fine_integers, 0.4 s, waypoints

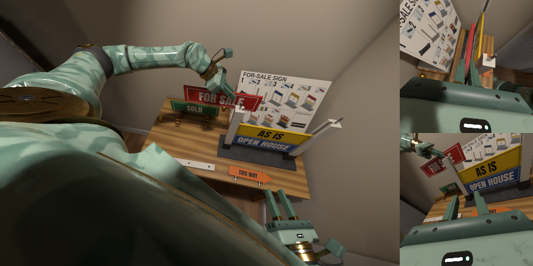R 292 -106 264, 74 65 -18, 61 -76 -23, 36. L 513 194 343, 34 -68 -65, -90 -44 -1, 8. Base. Head 38 58. Camera 101 43 718, 42 33 -85, 62 -79 0
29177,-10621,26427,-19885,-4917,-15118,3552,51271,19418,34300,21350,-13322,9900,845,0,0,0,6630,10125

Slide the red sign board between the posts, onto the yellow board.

29165,-10638,26425,-19882,-4918,-15115,3552,54107,6929,41679,21380,-13391,9969,0,2,3,1,6627,10125
